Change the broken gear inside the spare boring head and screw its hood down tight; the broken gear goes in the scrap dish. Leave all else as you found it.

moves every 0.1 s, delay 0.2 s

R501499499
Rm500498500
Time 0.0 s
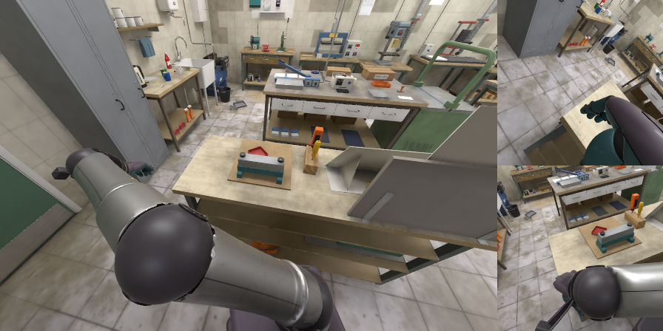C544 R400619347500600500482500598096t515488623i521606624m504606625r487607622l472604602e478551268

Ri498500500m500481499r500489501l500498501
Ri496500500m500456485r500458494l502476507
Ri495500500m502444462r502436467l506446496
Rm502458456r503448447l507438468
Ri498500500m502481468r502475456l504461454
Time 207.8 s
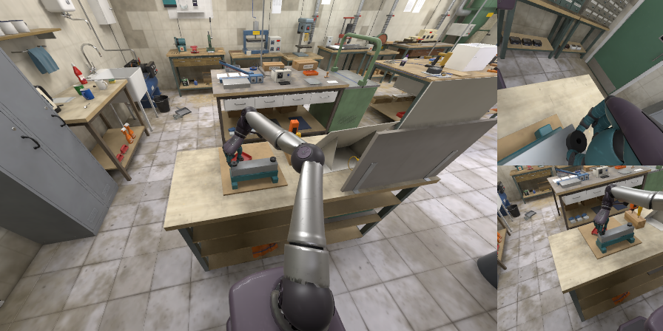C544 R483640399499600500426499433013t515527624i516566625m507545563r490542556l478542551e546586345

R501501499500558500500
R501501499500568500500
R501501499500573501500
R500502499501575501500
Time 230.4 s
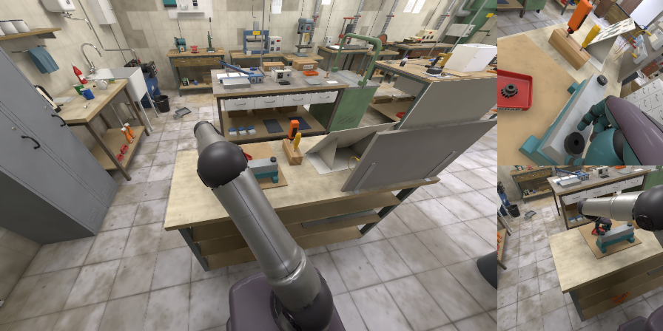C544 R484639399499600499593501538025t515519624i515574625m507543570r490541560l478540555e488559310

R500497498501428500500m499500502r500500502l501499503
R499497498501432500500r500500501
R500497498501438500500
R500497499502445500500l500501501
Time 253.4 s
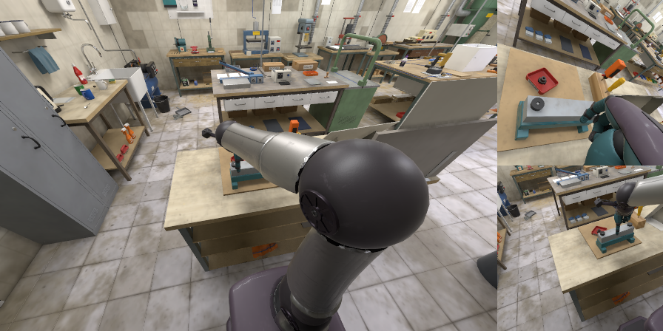C544 R496615373499600501544500590048t515504624i515589625m507543574r490540566l479539560e526533273

hold
hold
R501499499500500500500
hold
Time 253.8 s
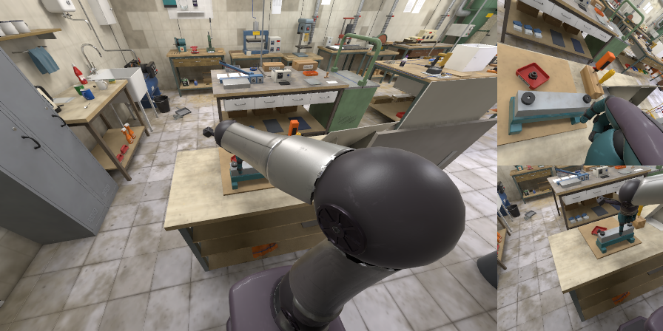C544 R498613369500600500549500587048t515504624i515589625m507543574r490540566l479539560e528532270

hold
hold
hold
hold
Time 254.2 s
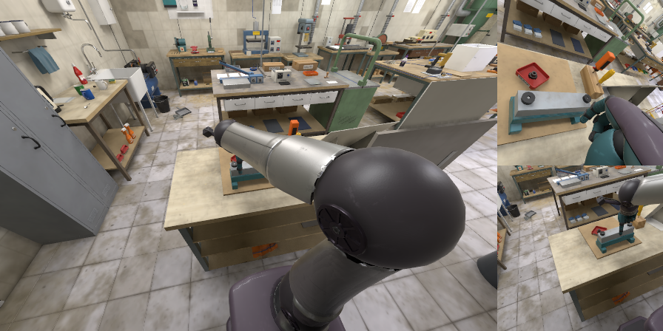C544 R498613369500600500549500587048t515504624i515589625m507543574r490540566l479539560e528532270

hold
hold
hold
hold
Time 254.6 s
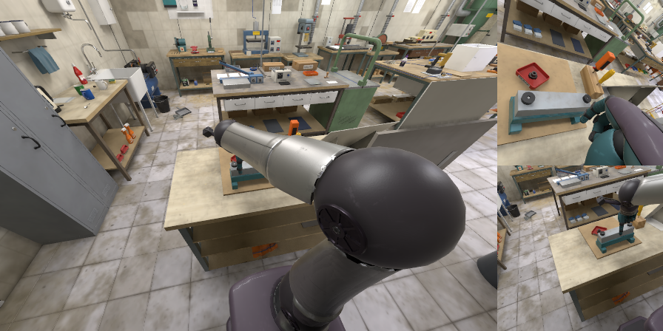C544 R498613369500600500549500587048t515504624i515589625m507543574r490540566l479539560e528532270

done
